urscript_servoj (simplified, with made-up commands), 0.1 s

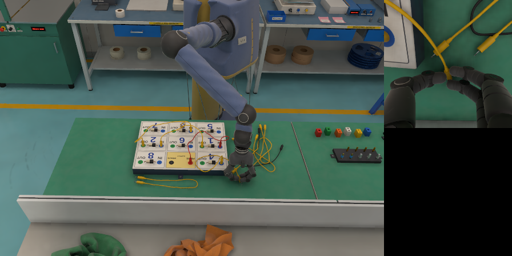R joints -38 118 13 94 -55 14 66, 708 -733 12, 13 -5 -99, 68 74 5, 2, tips 0 -14 159, 15 12 160, -15 8 158. Torso joints 554. Base. Camera 1166 -1551 1194, -50 53 -68, 71 70 2
servoj([-0.6629, 2.0621, 0.2327, 1.6360, -0.9533, 0.2453, 1.1563])
rq_move(252)
set_thumb([0.000, -0.014, 0.159])
set_index([0.015, 0.012, 0.160])
set_middle([-0.015, 0.008, 0.158])
set_torso([0.554])
set_base([0.000, 0.000, 0.0000])

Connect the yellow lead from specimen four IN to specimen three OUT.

servoj([-0.6622, 2.0629, 0.2327, 1.6348, -0.9542, 0.2470, 1.1557])
rq_move(255)
set_thumb([0.000, -0.005, 0.153])
set_index([0.015, 0.002, 0.155])
